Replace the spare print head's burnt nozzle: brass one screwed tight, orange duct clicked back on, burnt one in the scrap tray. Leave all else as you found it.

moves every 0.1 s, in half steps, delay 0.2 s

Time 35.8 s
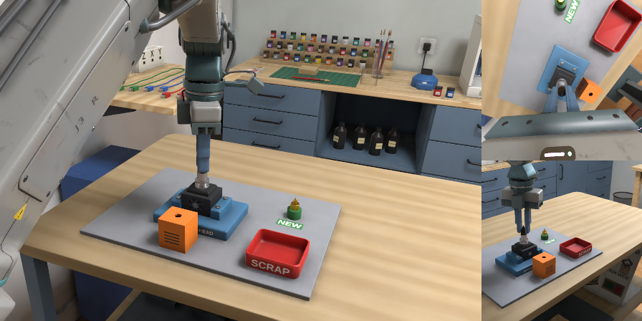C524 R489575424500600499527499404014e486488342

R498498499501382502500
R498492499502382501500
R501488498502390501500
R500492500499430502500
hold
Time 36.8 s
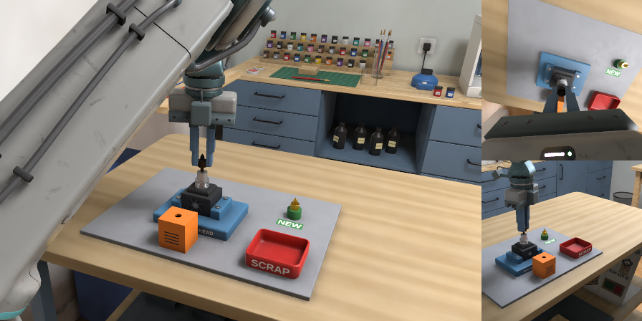C524 R489573424500600500600500497014e497494339

R512468487500506500500
R530472475500510500500
R555486453500514500500
R572502435500518500500
R581522427500522500500
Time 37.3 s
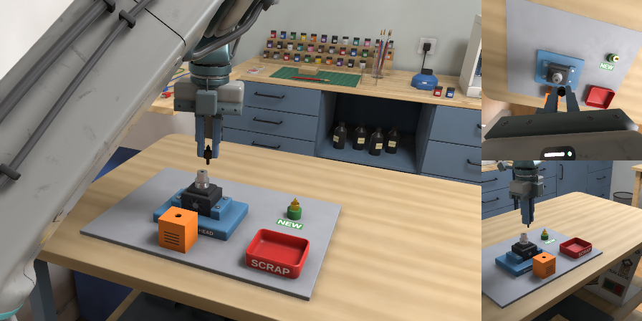C524 R493567421500600500600500492014e497491336

R581540427500522500500
R578554429500522500500
R577556432500522500500
R567550440500520500500
R553542451498516499500
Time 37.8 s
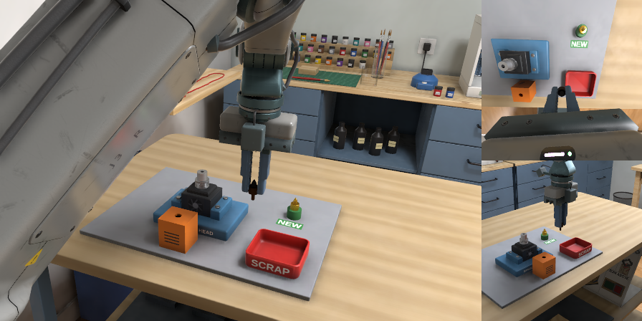C524 R514576402500600500596500473014e504486321

R531524471
R511508491500502500500
hold
hold
R500500500
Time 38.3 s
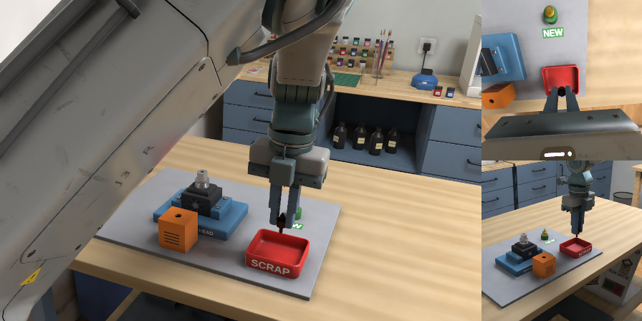C524 R524583394500600500593500464014e508487316

R500506500
R499534502
R499560504
R497560503
R498542501
R498520499
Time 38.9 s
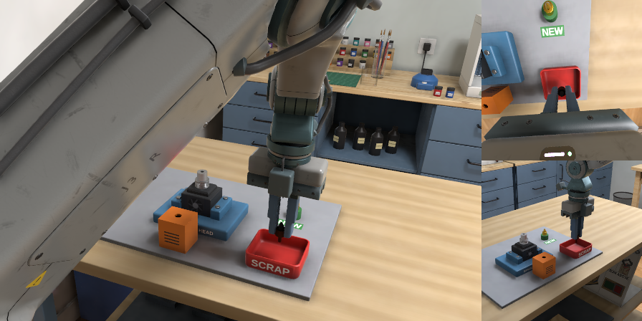C524 R524590394500600500593500464014e510490318

R500506500500500500520
hold
hold
hold
hold
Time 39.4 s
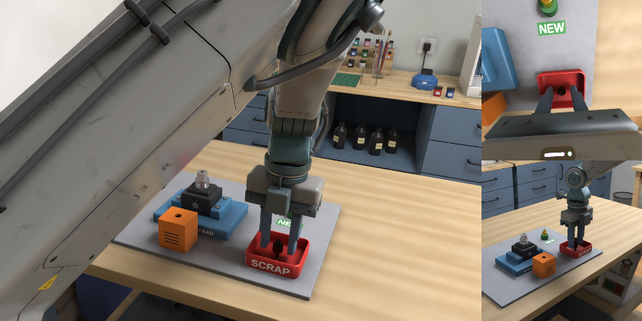C524 R523595394500600500593500464034e511492319

hold
R502468501
R503440505
R505440518500502500500
R512464537500504500500
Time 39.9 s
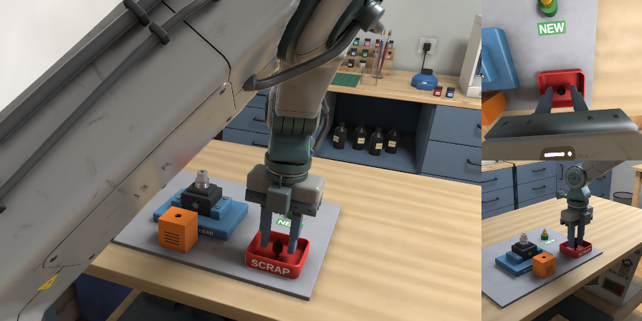C524 R523593394500600500593500464034e511491319

R524486569500506500500
R532498592500508500500
R537506606500508500500
R537506606500508500500
R534506595501508498500
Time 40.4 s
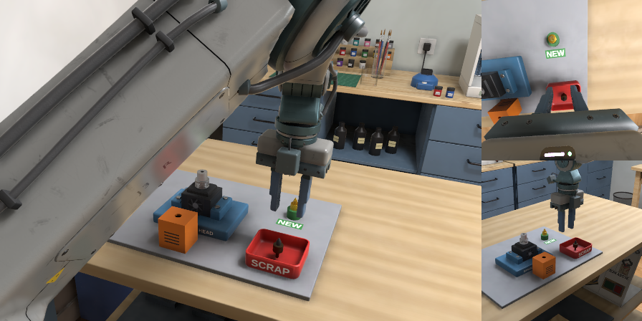C524 R528584407500600500592500460034e511496327

R526506578501506498500
R515510544
R503512511
R501508496
hold
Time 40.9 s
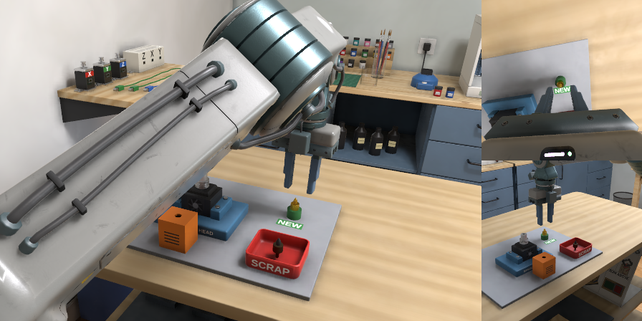C524 R535586429499600500589500455034e509514346

hold
hold
R496532499500502500492
R492560500
R494550500
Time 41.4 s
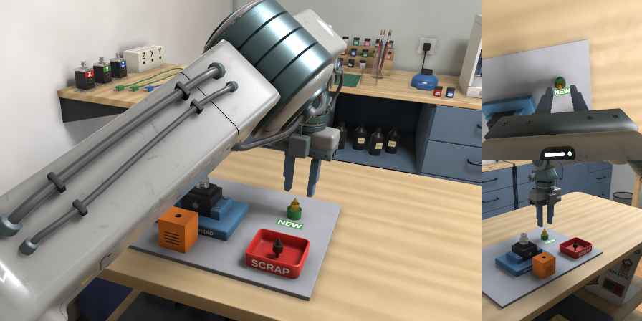C524 R535587428500600500589500455034e509514346

R496518501
hold
hold
R500498500500500500474
R500498500
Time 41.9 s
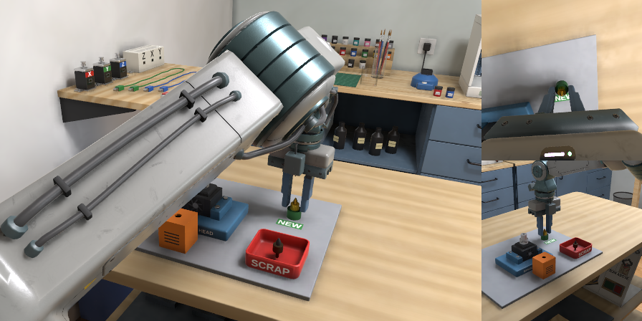C524 R534596428500600500589500454026e510516346

hold
hold
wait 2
R500488500
R500474500500498500500
R496448499500492500500
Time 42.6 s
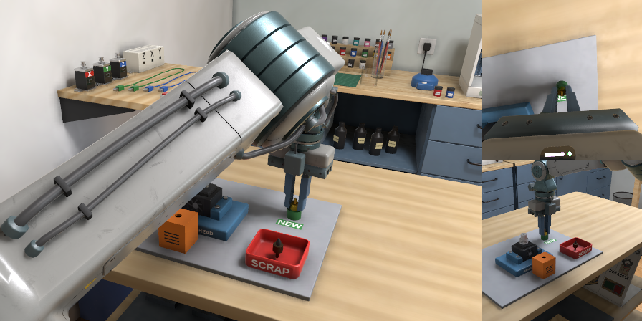C524 R534595428500600500589500454015e510516346

R484430498500488500500
R454420495500482500500e485454481
R423424493500478500500
R403428491500474500500
R393432490499474502500
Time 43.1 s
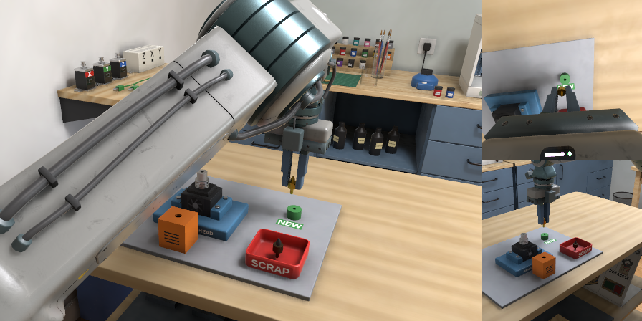C524 R530582428500600500592500462015e508509344

R386444491499474502500
R386458493500474500500
R393478495500478500500
R409494497499482502500
R447508495499490502500
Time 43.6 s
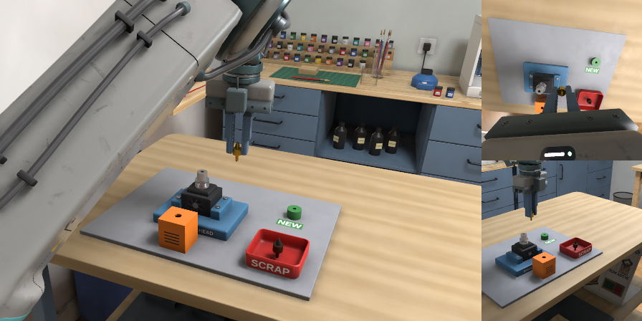C524 R502566426500600500599500485015e499494339

R481514493
R498514493
R501510496
R501506498
hold
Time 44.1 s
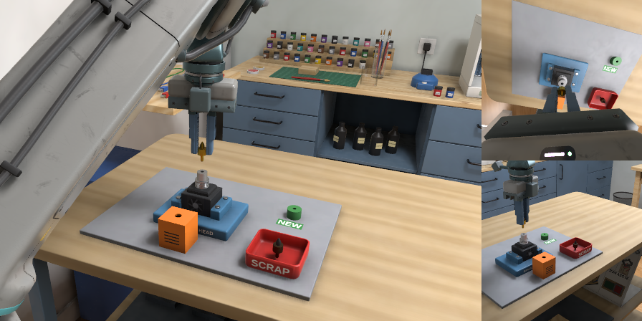C524 R489567425500600500600500493015e495491339

hold
hold
R500500500500498500500
R500504500500496500500
R500508500500494500500
R502512501500494500500
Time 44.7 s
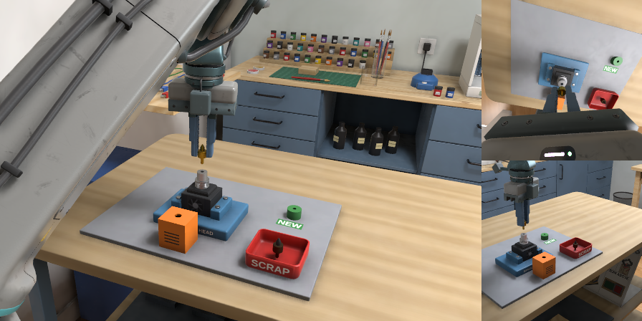C524 R489568424500600500600500494015e496492338

R502512501
R500512500
R500512500
R500512500
R500512500
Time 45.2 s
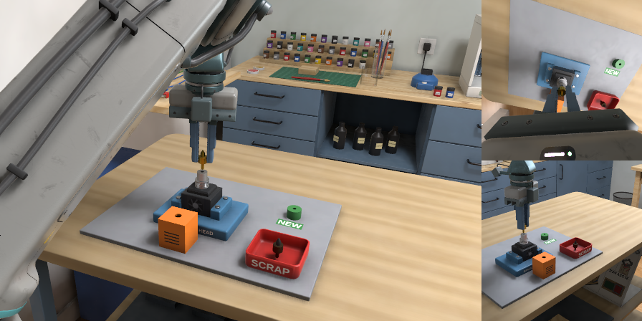C524 R489571425500600500600500497015e496493339

R500510500
R500510500
R500508500
hold
R500502500
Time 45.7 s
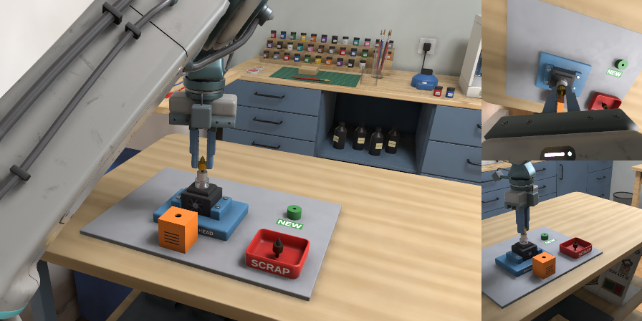C524 R489574424500600500600500497016e497494340

hold
hold
R500500500500548500500
R500502500498598499500
R500502500498620499500
R500502500498622499500
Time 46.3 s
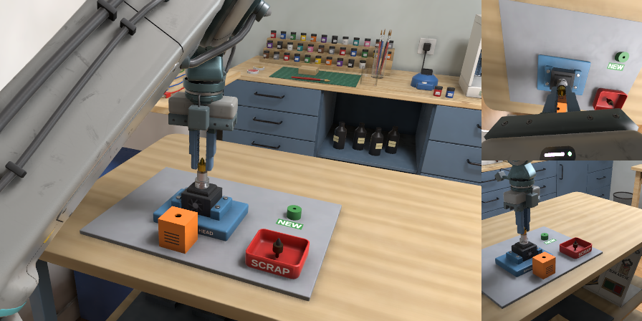C524 R489575424500600500597500474016e496493340

R500502500498622499500
R500502500498622499500e473488507
R500502500498622499500
R500502500498622499500
R499502502498620499500
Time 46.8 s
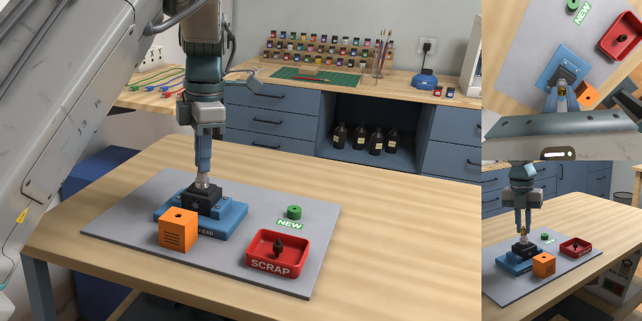C524 R489575424500600501521501402016e488488341

R499502502498620499500
R499502502498622501500
R499502502498622501500
R499502502498622499500
R499502502498622499500
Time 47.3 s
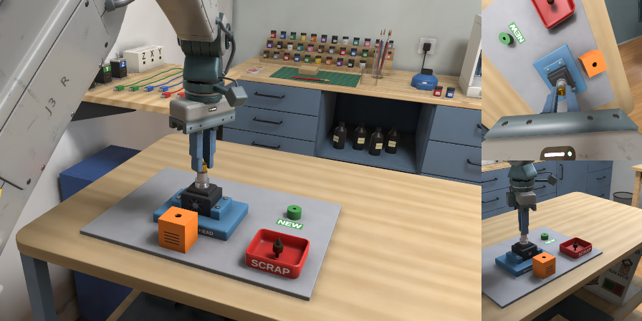C524 R489575424500600501422500437016e479485343

R499502502498622499500
R499502502498622499500
R499502502500622500500
R501502502500622500500
R501502502500622500500
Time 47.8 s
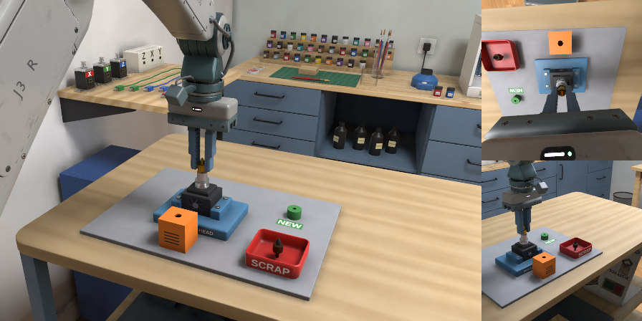C524 R489575424500600500409500542015e471484345

R501502502500622500500
R501502502498622499500
R501502502498620499500
R501502502500620500500
R501502502500622500500
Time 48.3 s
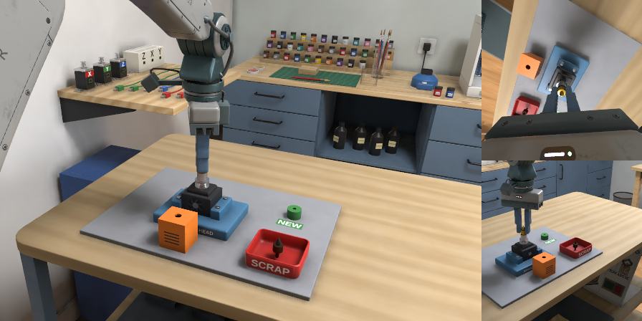C524 R489575424500600500496500600016e463484347

R501502502498622499500
R501502502498622499500
R500502500498622499500e476506510
R500502500499622498500
R500502500498622499500
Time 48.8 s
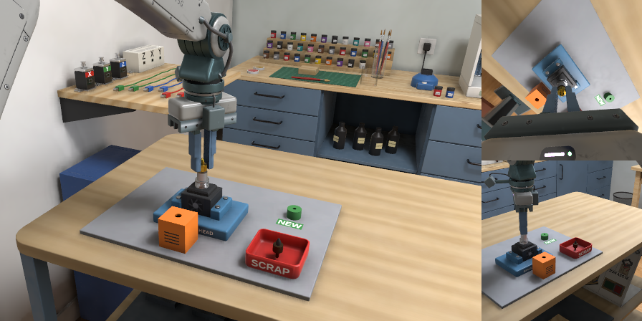C524 R489575424500600500587500549016e455485350

R500502500498614499500
R500502500500572500500
R500502500500528500511
hold
hold
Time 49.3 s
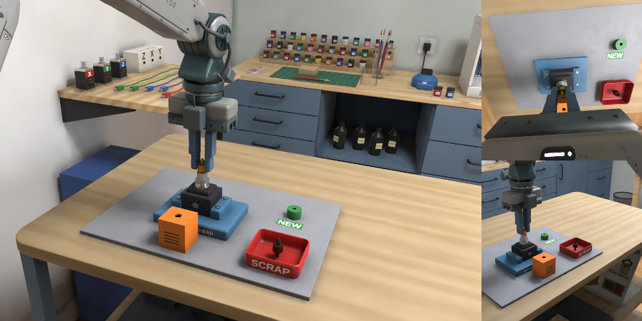C524 R489575424500600500593501464016e449487352

R500500500
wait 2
R502500501500452500500
R502500499500404500500
R502498499500384500500
R500498500502384501500
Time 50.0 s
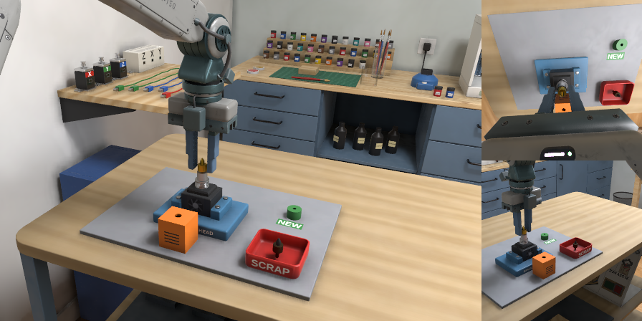C524 R489575425500600500597500475027e450487352

R500500500502382501500
R501500498500382500500
R500500500500382500500
R499500502500382500500
R500500500500382500500
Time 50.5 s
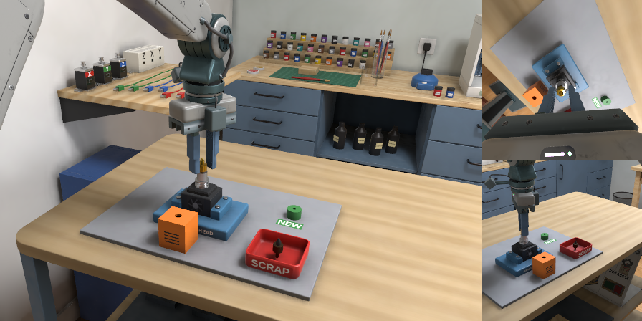C524 R489575424500600500569500572027e457484349

R500498500501382502500
R500500500501382502500
R500500500500382500500
R498500499500382500500
R500500500500384500500
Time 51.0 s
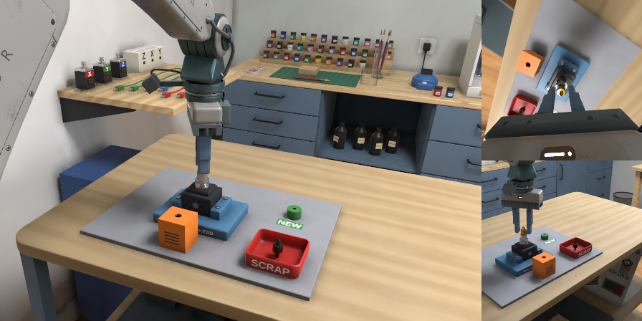C524 R489575425500600500469500595027e465484347

R502500499502384501500
R500500500502382501500
R500498500500382500500
R500500500500382500500
R500500500502382501500
